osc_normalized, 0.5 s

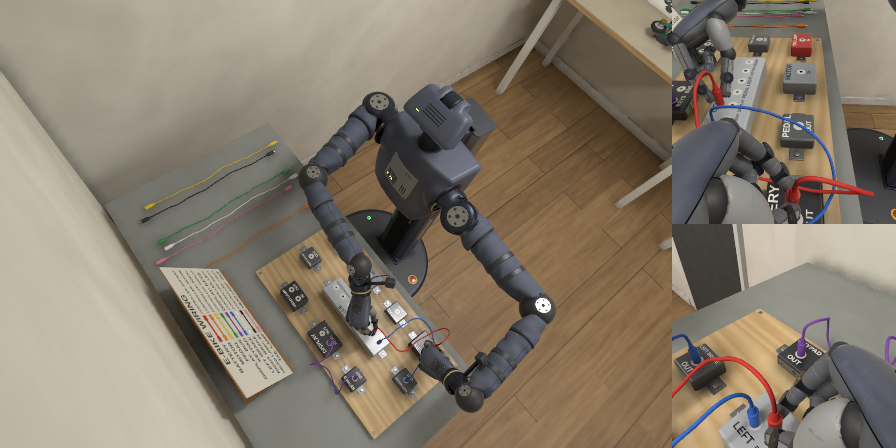R 430 350 106, -31 48 -82, 84 54 -1, 0, tips 15 36 124, 16 57 126, 6 44 66, -9 40 58, -20 38 54. L 301 492 114, -50 -24 -83, -46 89 2, 0, tips 13 -37 122, 18 -57 124, 6 -45 62, -10 -42 56, -21 -38 54. Base. Camera 831 455 1448, -33 -31 -89, -84 53 12

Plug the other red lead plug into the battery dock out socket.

[-0.012, -0.006, -0.068, -0.025, 0.019, -0.002, 1.00, 0.000, 0.000, 0.000, 0.000, 0.000, 0.000, 0.000, 0.000, 0.000, 0.000, 0.000, 0.000, 0.000, 0.000, 0.000, -0.007, -0.015, -0.070, 0.003, 0.013, -0.008, 1.00, 0.000, 0.000, 0.000, 0.000, 0.000, 0.000, 0.000, 0.000, 0.000, 0.000, 0.000, 0.000, 0.000, 0.000, 0.000, 0.000, 0.000, 0.000]
